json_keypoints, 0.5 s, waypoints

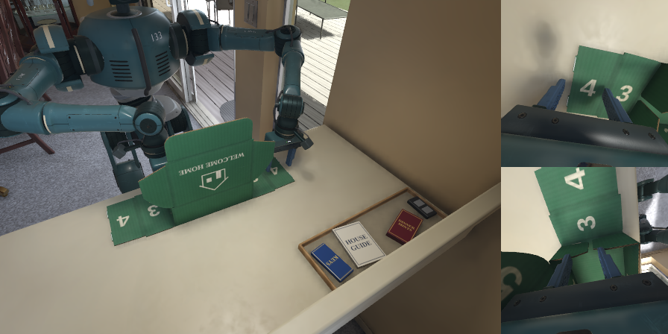R 487 -76 80, 7 -2 -100, -99 9 -7, 49. L 503 280 27, -1 -8 -100, -6 -100 8, 70. Base. Camera 1060 -176 646, -63 40 -66, 51 86 3
{"right": {"points": [479.1, -74.1, 199.7, 521.5, -79.2, 82.5, 453.3, -72.9, 77.6]}, "left": {"points": [504.2, 289.7, 146.6, 500.6, 235.3, 30.6, 505.8, 324.8, 23.4]}, "base": [0.0, 0.0, 0.000]}

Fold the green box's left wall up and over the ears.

{"right": {"points": [483.0, -76.4, 182.1, 524.5, -82.4, 64.0, 452.9, -75.4, 60.4]}, "left": {"points": [506.6, 282.5, 143.8, 502.1, 221.8, 31.0, 507.1, 310.8, 18.8]}, "base": [0.1, 0.0, 0.000]}
